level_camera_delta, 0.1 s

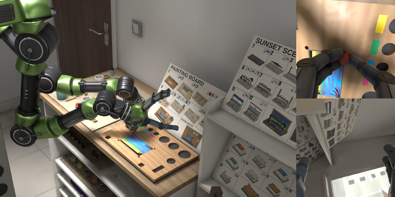R 89 756 1191, 96 -24 -11, -24 -97 2, 126, tips 0 -75 146, 12 74 147, -12 74 147. L -51 1073 1544, -8 99 -7, 77 11 63, 9, tips 0 13 144, 12 -13 147, -12 -12 147. Base. Camera 1952, 1 51 86, 100 -1 0

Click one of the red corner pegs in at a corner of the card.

R500500500500500500500t500500500i500500500m500500500 L501503501499500501491t500489495i500510496m500511495 B500500500
